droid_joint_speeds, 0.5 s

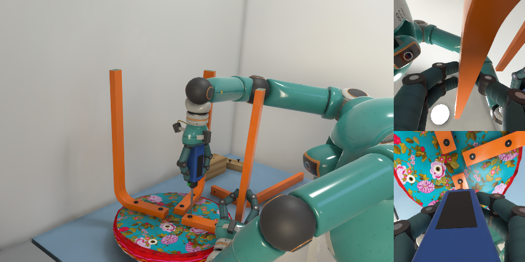R joints 106 19 -70 63 -86 95 6, 502 71 241, 1 1 -100, -49 -87 -1, 36, tips 0 -25 145, 12 27 146, -12 28 146. L joints 75 57 -114 91 -141 -91 113, 350 109 210, -20 -85 50, 98 -21 3, 13, tips 0 23 145, 12 -7 146, -12 -7 145. Torso joints 474. Base. Camera 364 1021 663, 13 -95 -30, -98 -16 7

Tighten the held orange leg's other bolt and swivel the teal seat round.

[-0.01, 0.01, 0.00, 0.02, -0.01, -0.01, 0.02, 0.84, 0.000, 0.000, 0.000, 0.000, 0.000, 0.000, 0.000, 0.000, 0.000, 0.00, 0.00, 0.00, 0.00, 0.00, 0.00, 0.00, 1.00, 0.000, 0.000, 0.000, 0.000, 0.002, -0.003, 0.000, -0.003, 0.001, 0.000, 0.000, 0.000, 0.000]
